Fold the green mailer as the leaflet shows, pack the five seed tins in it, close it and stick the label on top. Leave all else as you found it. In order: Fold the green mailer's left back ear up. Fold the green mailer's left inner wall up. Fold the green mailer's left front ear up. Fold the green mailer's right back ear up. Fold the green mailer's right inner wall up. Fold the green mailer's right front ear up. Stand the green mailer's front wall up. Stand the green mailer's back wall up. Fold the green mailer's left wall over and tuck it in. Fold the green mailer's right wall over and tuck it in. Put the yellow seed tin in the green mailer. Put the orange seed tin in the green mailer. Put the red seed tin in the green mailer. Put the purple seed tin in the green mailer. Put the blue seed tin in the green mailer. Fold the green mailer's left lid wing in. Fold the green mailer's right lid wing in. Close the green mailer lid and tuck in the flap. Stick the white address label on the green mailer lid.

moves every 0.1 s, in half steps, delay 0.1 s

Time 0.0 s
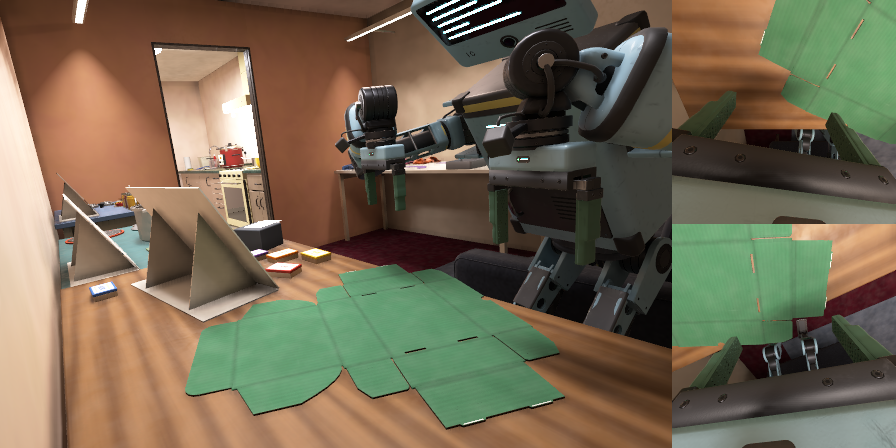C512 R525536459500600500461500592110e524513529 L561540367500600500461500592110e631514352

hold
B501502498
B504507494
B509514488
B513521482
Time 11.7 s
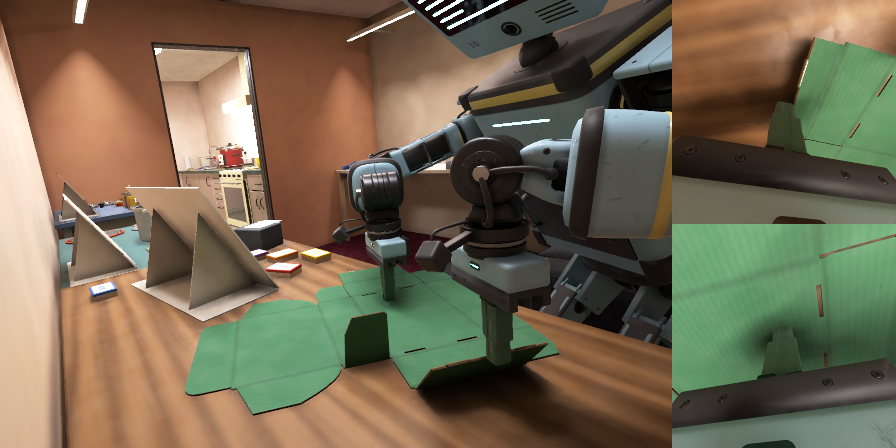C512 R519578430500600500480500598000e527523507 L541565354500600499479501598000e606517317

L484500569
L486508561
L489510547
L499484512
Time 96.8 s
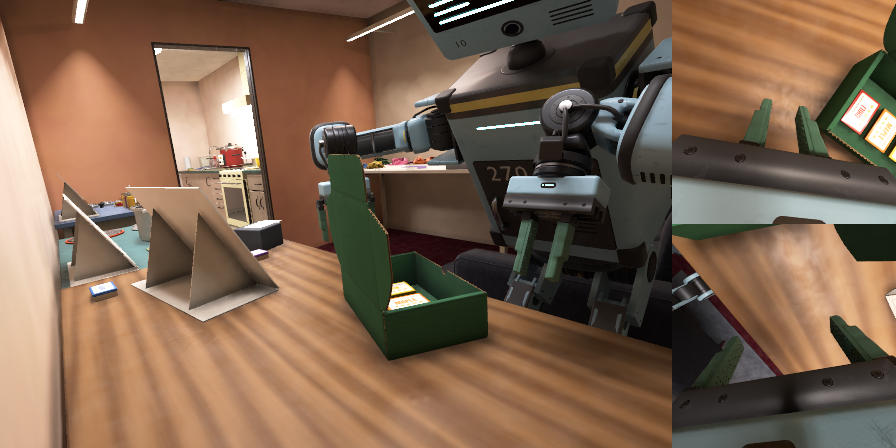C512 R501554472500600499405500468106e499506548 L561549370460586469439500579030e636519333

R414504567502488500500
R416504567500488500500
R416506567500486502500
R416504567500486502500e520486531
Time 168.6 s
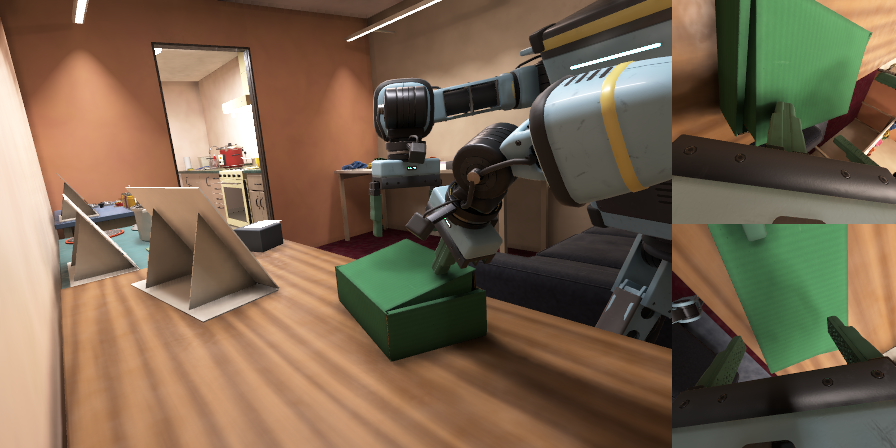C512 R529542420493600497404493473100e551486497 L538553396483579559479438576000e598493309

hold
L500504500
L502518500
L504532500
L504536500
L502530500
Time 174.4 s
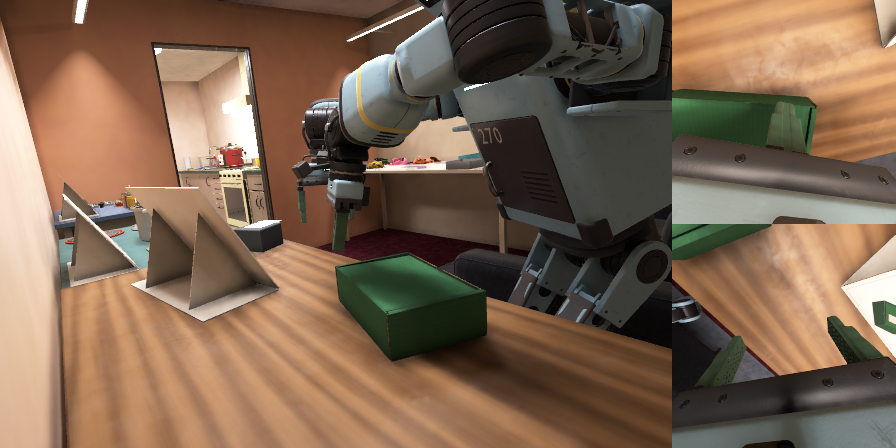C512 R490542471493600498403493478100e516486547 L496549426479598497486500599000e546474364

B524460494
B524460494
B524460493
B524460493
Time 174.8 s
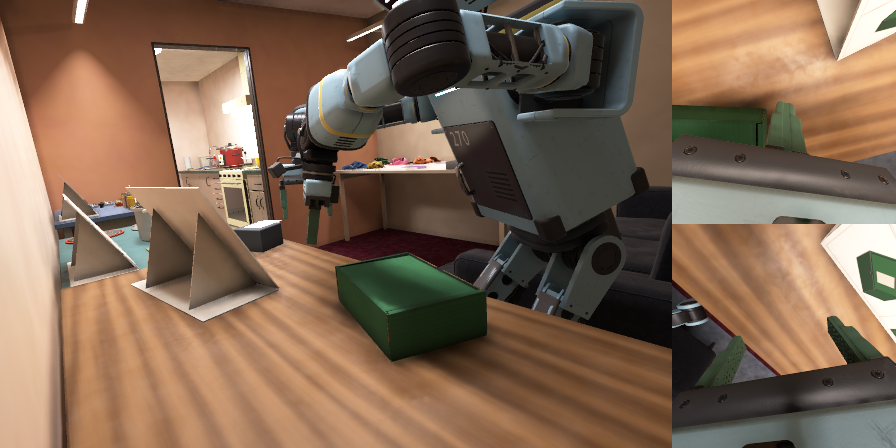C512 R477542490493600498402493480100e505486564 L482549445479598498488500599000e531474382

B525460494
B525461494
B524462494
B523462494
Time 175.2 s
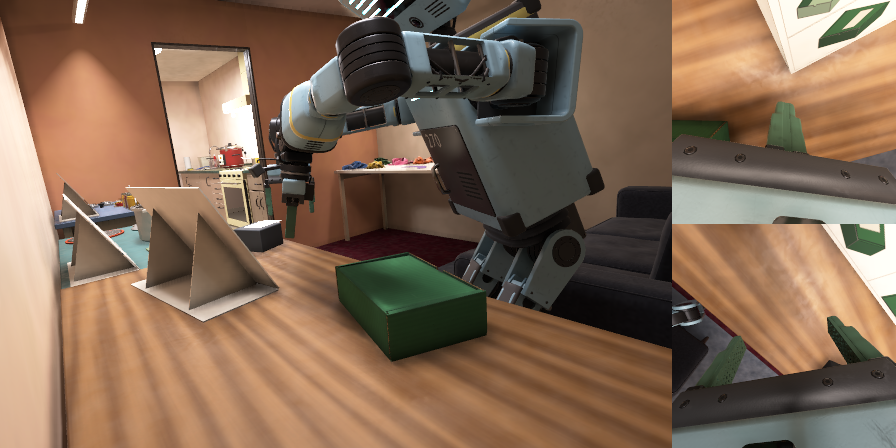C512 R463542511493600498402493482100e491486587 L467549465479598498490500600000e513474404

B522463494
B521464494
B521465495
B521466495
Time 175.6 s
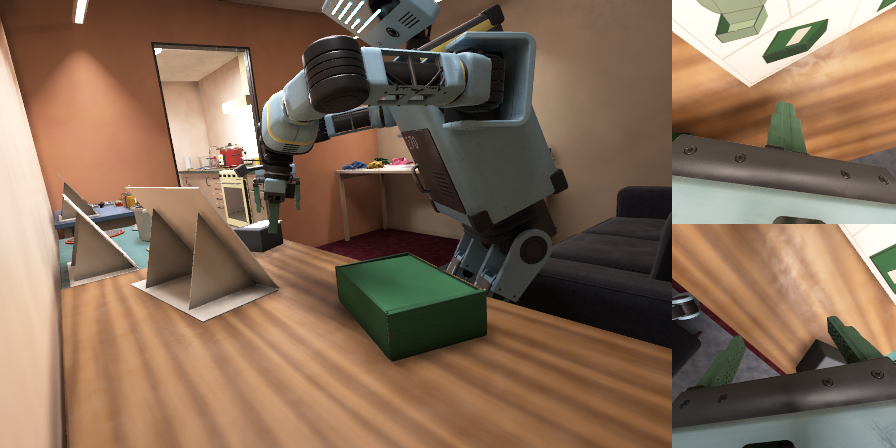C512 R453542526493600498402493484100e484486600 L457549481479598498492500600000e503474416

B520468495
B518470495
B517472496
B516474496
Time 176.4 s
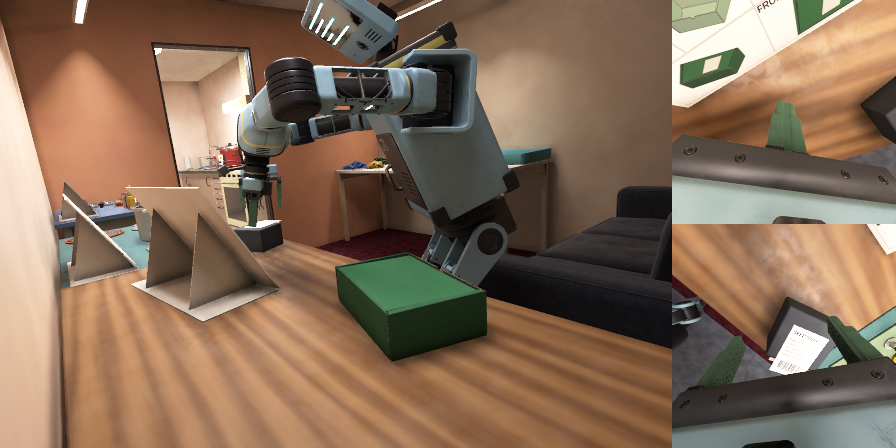C512 R437542553493600498401493487100e469486626 L439549508479598499495500600000e483474442

B509484498
B508487498
B506490498
B505493499
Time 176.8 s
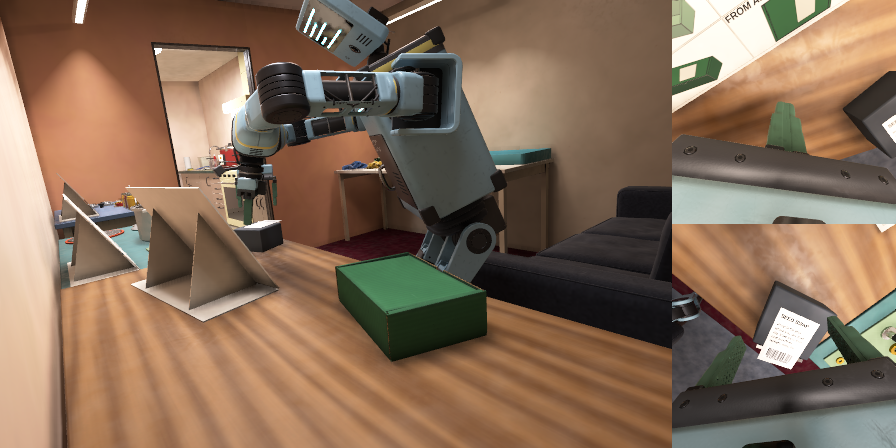C512 R432542562493600498401493487100e464486635 L434549516479598499496500600000e477474450

B503495500
hold
hold
hold
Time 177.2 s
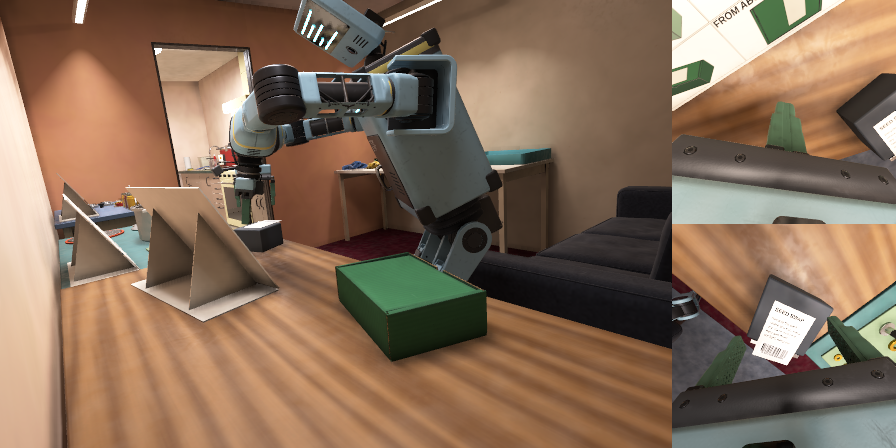C512 R430542563493600498401493488100e464486636 L432550518479598499496500600000e476474452

hold
hold
hold
hold
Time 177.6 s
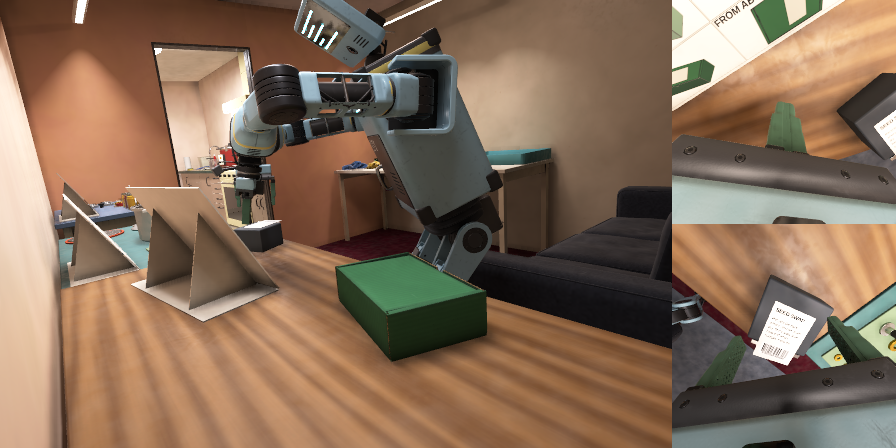C512 R431542563493600498401493488100e464486636 L433549518479598499496500600000e476474452

R502500502500498502486
R507504512499490512500
R513508523497480524474
R514510527496476530500
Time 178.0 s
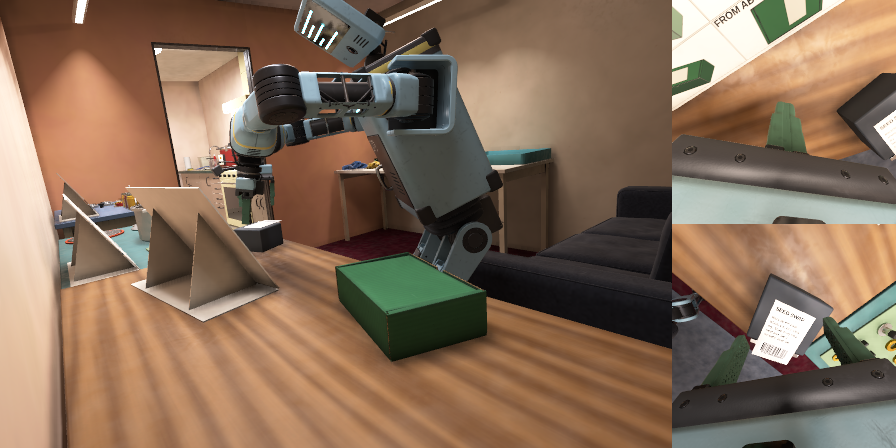C512 R431543564489599498402489484086e464486638 L433549518479598499496500600000e476474452

R514510529496476530486
R516508527496476530500
R516508529498476530486
R514510529498476528500
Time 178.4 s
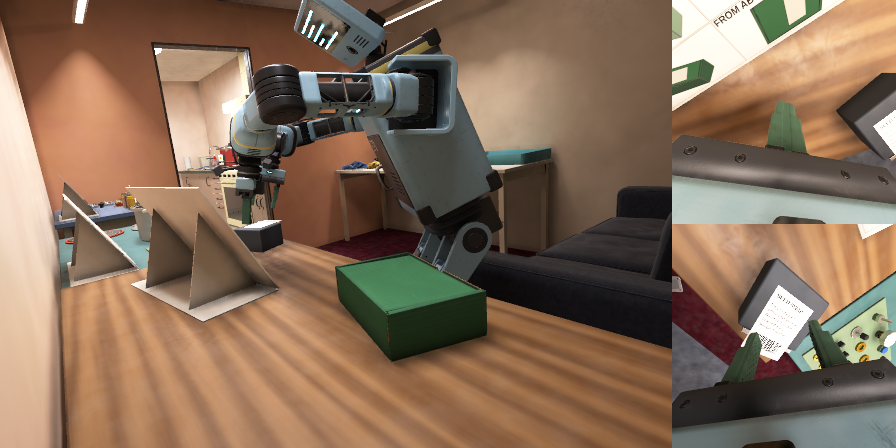C512 R434545570468594491411467468058e469487650 L433549518479598499496500600000e476474452

R514510529496476528495
R516510529492476528500
R518510531490476527500
R518510533486474527500
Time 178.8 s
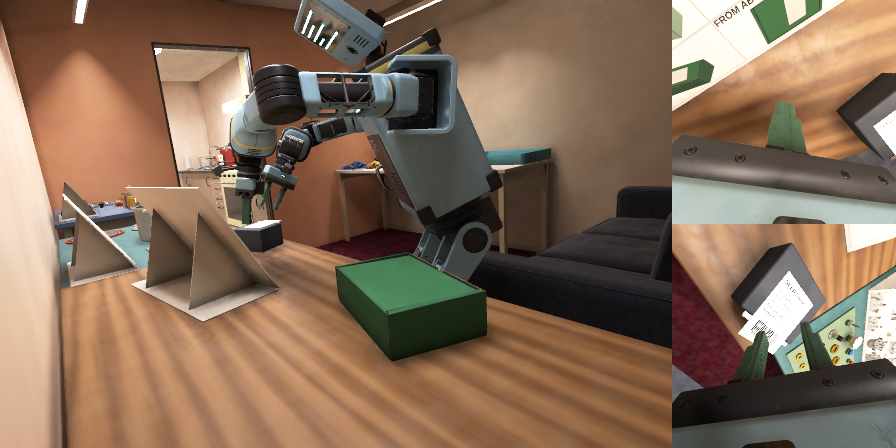C512 R438547577451585481428448454040e476490663 L433549518479598499496500600000e476474452

R518508533484474525500
R518508533484476525500
R518510533484476525500
R518510533484476525500
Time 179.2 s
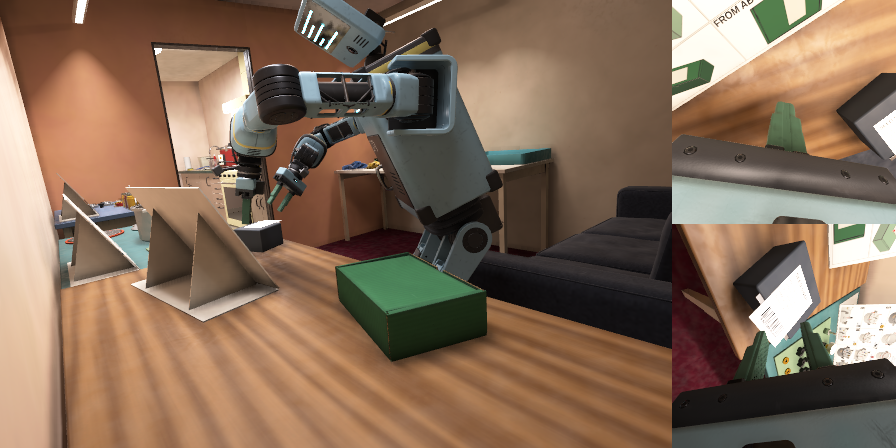C512 R442549584440571463449431449040e490494678 L433549518479598499496500600000e476474452

R518508531485478523500
R511506521491486515500
hold
hold
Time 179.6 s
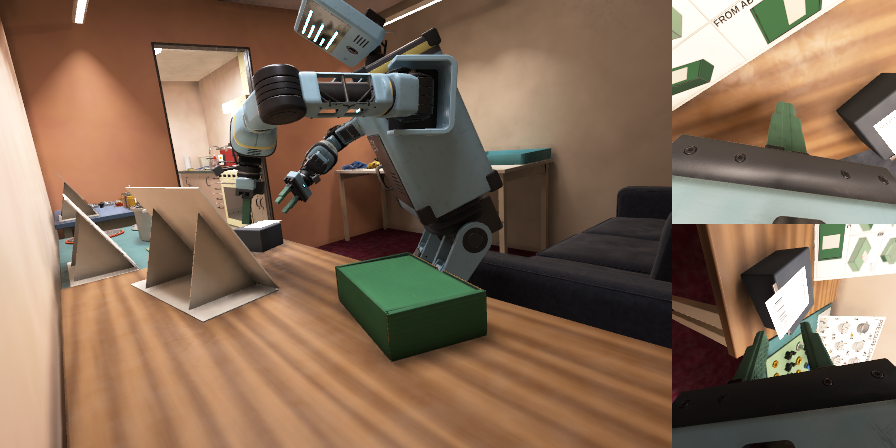C512 R445551590437557447469419450040e505496688 L433549518479598499496500600000e476474452

R500500498
R498502498
R483514487
R466526474
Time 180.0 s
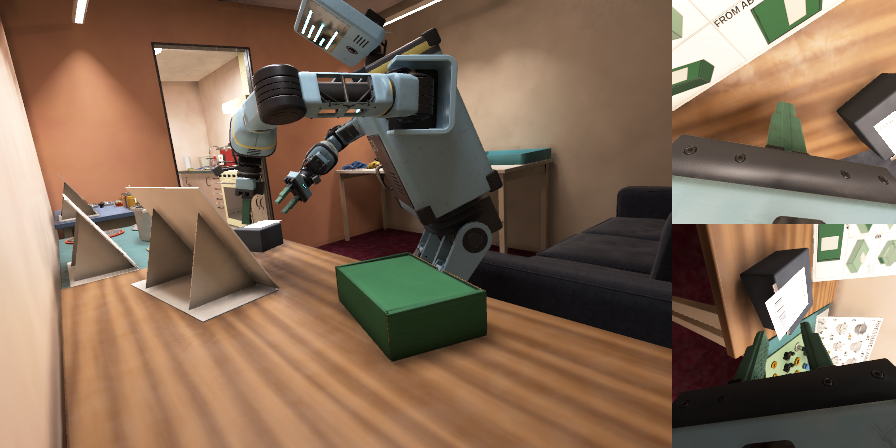C512 R444551590437557447469419450040e503497687 L433549518479598499496500600000e476474452

R460532469e458518467
R466528474
R481516485
hold
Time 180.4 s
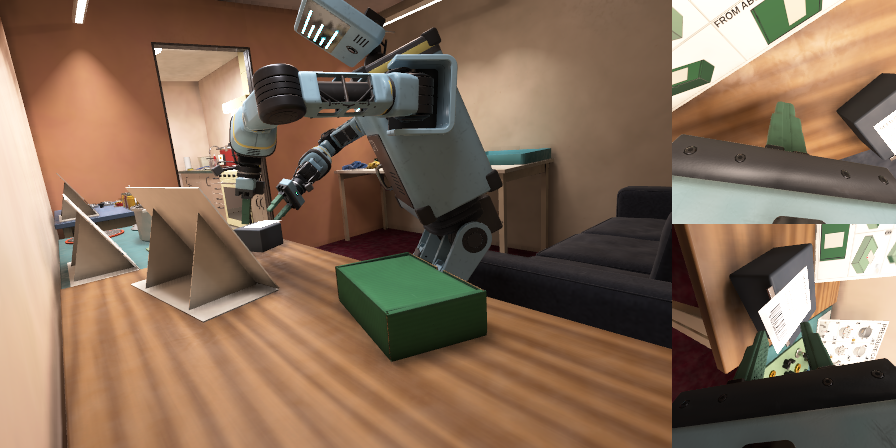C512 R437557584437557447469419450040e497500682 L432549518479598499496500600000e476473452

hold
R500498500500500500460
R500500500
hold
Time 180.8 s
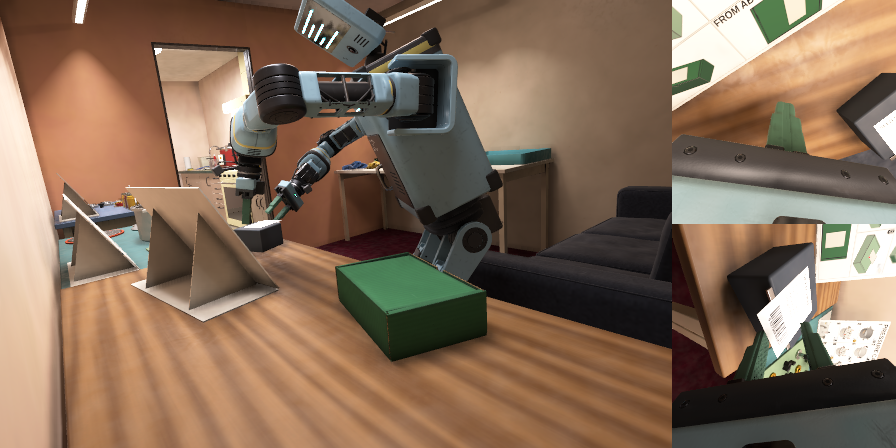C512 R437557584437557447469419450029e496500681 L433549518479598499496500600000e476474452

hold
hold
hold
hold
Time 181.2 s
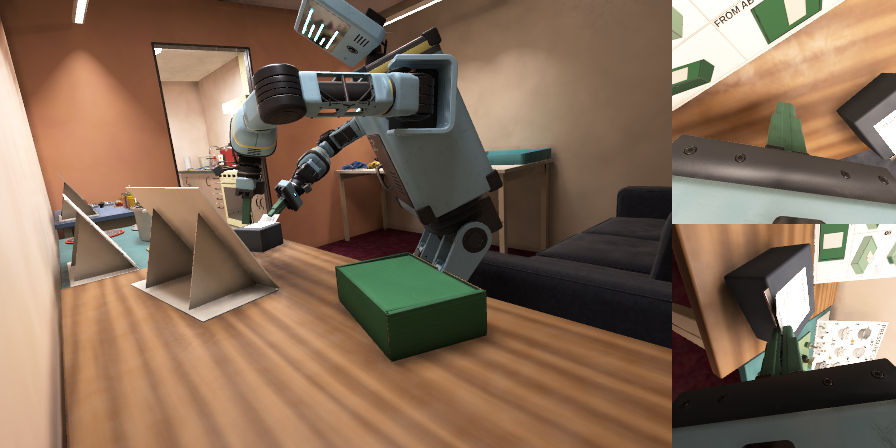C512 R436557583437556447470419450000e496500681 L433549518479598499496500600000e476474452

hold
R496474496502500496500 L508498474504494496500
R493440490 L515498447511486491500
R491412485 L521498427513482487500
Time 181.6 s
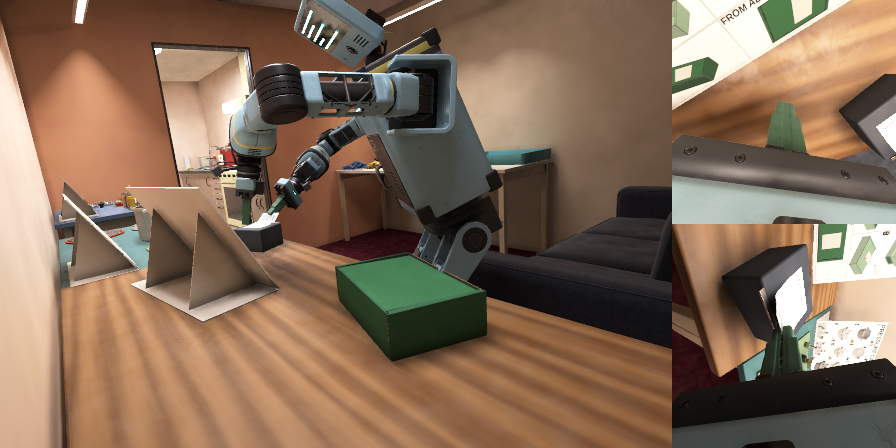C512 R436551583437557447469419450000e495496681 L434549512482598502490497599000e480474446

R497414482500502498500 L525498421515480487500
R502440464496512502500 L525496419517478487500
R508472440494522508500e451530449 L525498419517478487500e560502434
R509496422489530509500e437560422 L523500427515482489500
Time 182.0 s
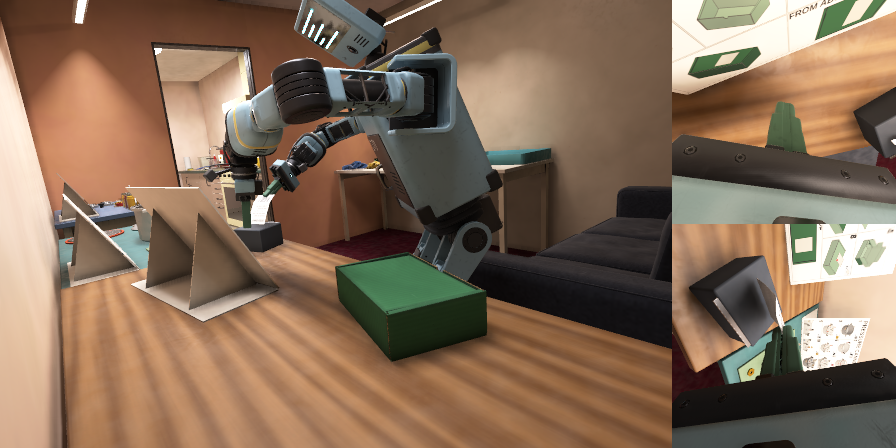C512 R436538577434556450467418453000e491492680 L439549497490599510476488596000e489476434

R509504412487532511500e436574398 L518498439513484491500
R512510411487534511500e443582380 L510500465
R512508411489534511500e454578369
R514512411491532511500e467574360
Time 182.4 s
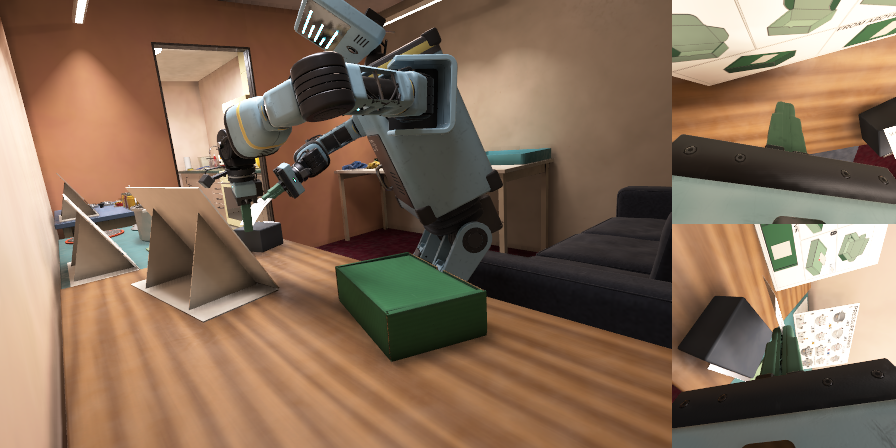C512 R438539558419546463464412468000e478506659 L442548487494598516467483593000e499476425

R514510409491532513500e479564352 L500500500500500500500
R516510407493532514500
R516510409493532512500
R513510417495528510500
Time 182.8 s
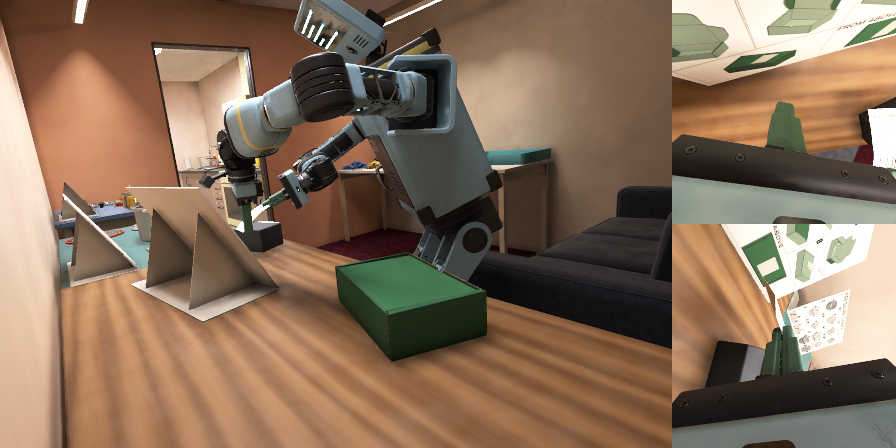C512 R441541538409536481467407482000e473521627 L442548487494598516467483593000e499476425

R510508431495524510500
R506504460
R503502486500504502500
hold
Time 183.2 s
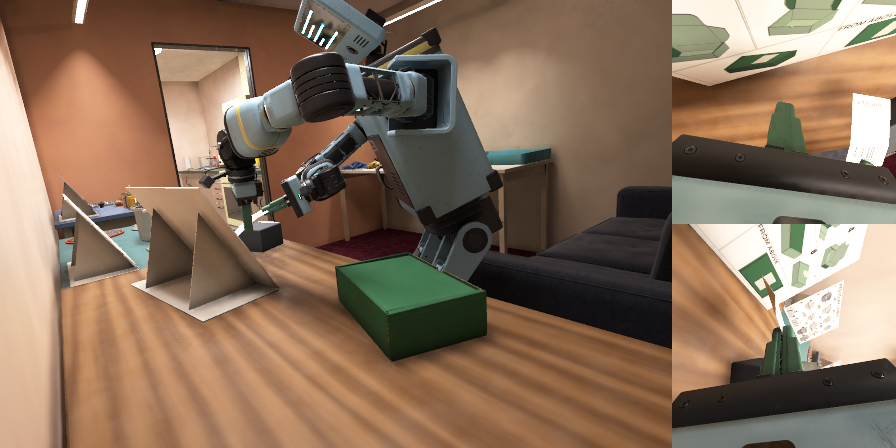C512 R443543526405531494470405489000e477526604 L442548487494598516467483593000e499476425

hold
L500500500
hold
R500498500
hold
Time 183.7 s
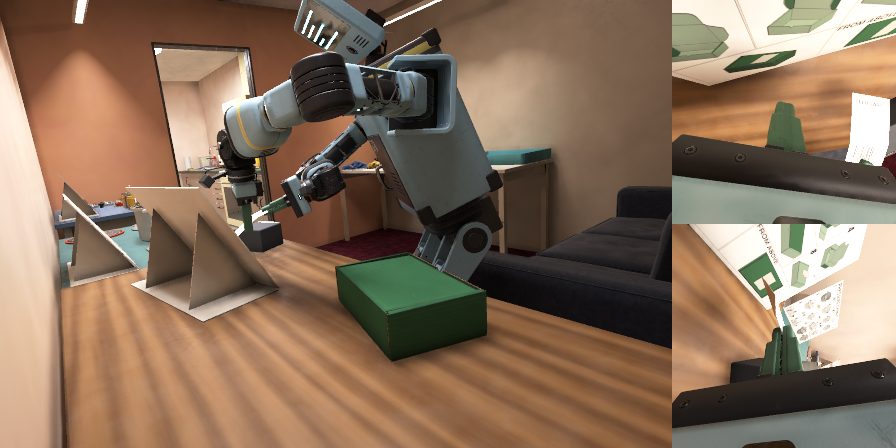C512 R443543526405531494470405489000e477526604 L442548487494598516467483593000e499476425

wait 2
B499501500
B498503500
B496505500
B494508499
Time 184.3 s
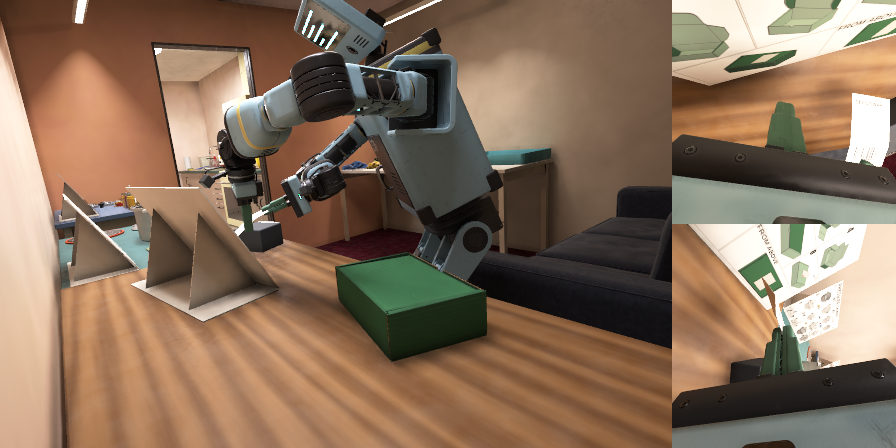C512 R443542525405531494470405489000e478526603 L442548486494599516467483593000e499476424

B492512499
B489515499
B487517499
B486519499
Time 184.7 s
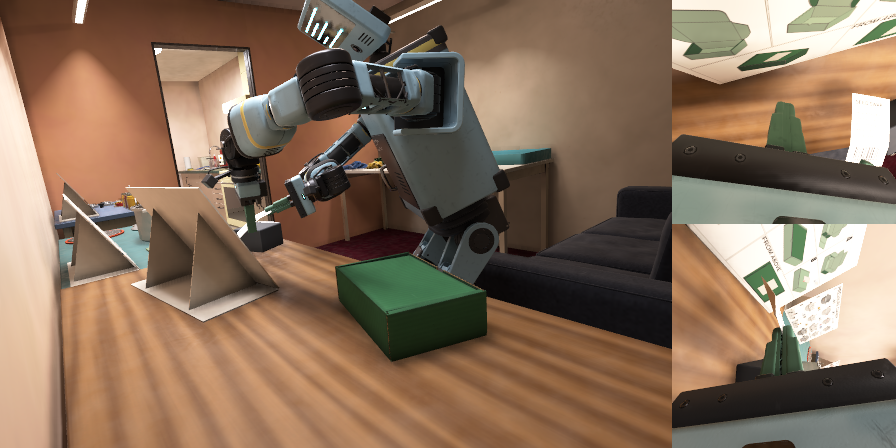C512 R447542520405531494470405489000e483526598 L446548481494599516467483593000e504476418

B484522499
R500500500 B482525499
B480527498
B479529498
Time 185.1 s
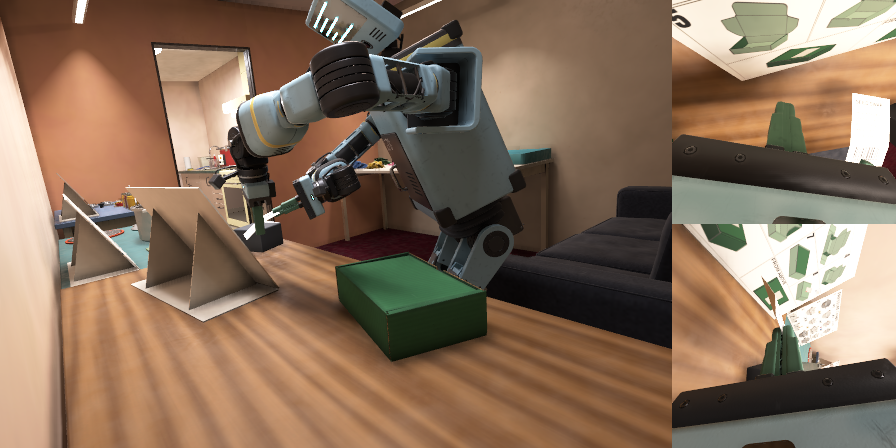C512 R454542512405531494470405489000e489526591 L453548473494599516467483593000e509476411

B477531498
B476533498
B475534498
B474535498
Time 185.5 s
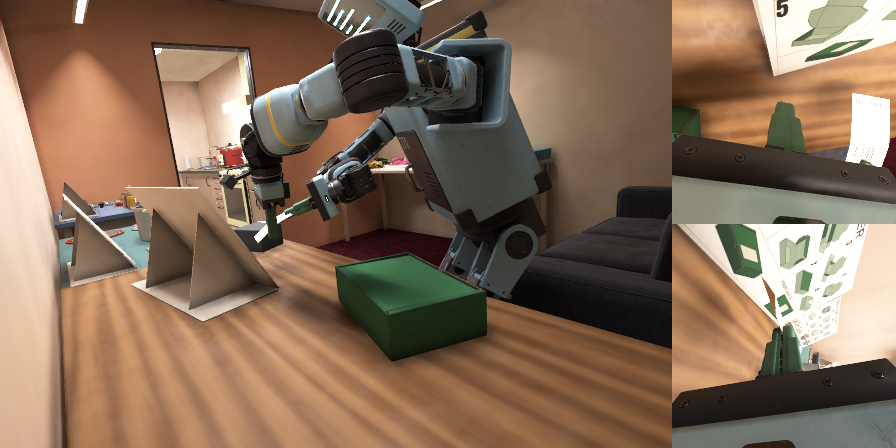C512 R466542498405531495470405489000e503526574 L464548459494598516468483593000e521476395

B473536498
B472538498
B472539497
B471540497
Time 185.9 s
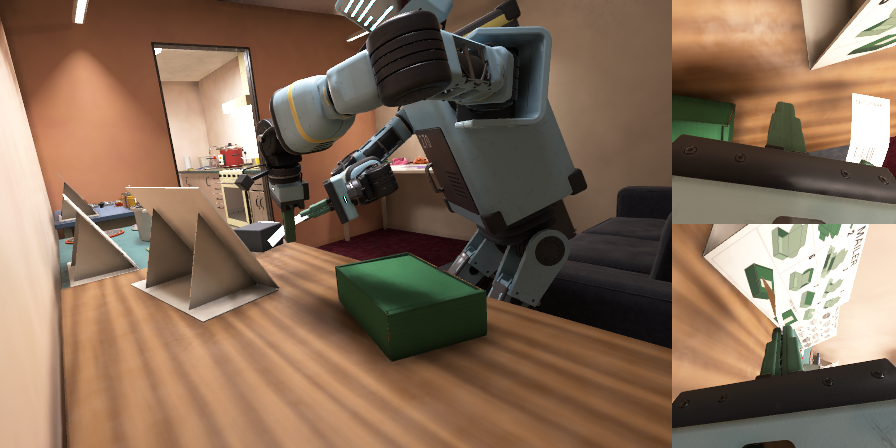C512 R476542485405531495470405489000e512526563 L474548446494599516469483593000e530476383

B471539498
B471539498
B471539498
B471540497
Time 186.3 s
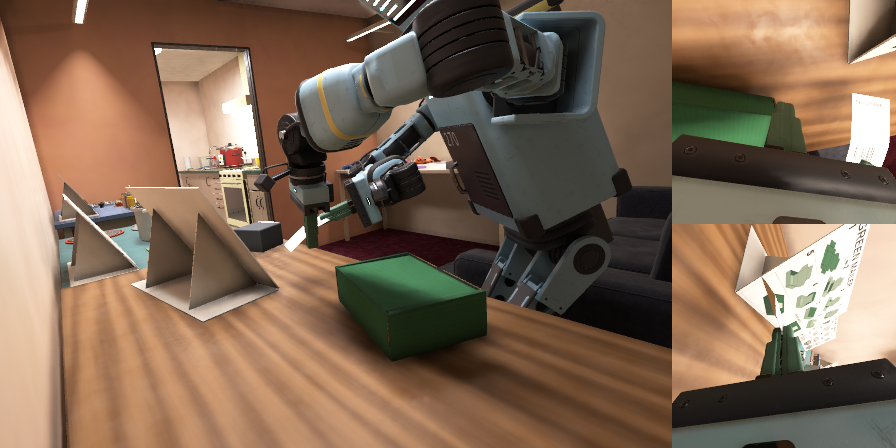C512 R489542469405531496470405490000e526526547 L487548430494598516469483594000e542476367

B472539497
B473538498
B473537498
B474536498
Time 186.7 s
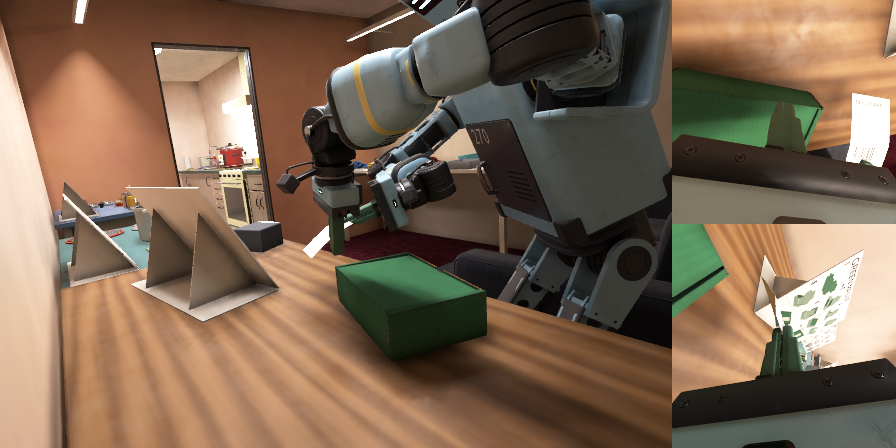C512 R503542451405531497470405490000e542526526 L501548412495598516470483594000e556476346

B474534498
B476532498
B477531498
B479530498
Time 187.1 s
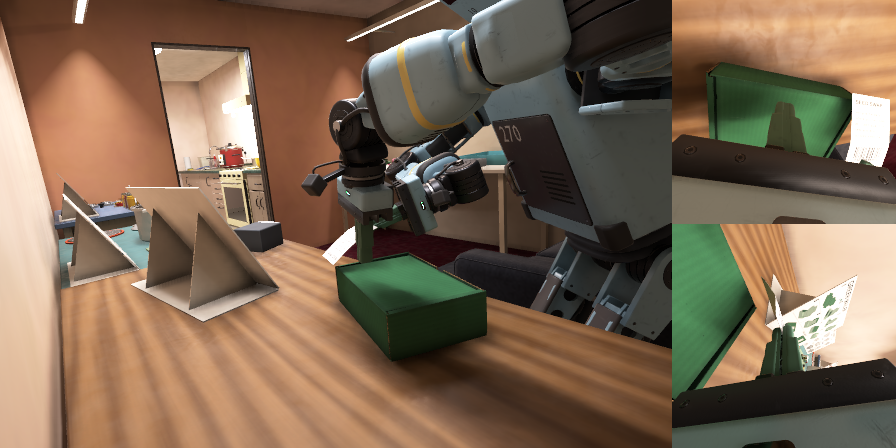C512 R514542437405531497470405490000e553526513 L511548398495598517471483594000e566476333

B480527498
R500500500 B482525498
B483522499
B485520499
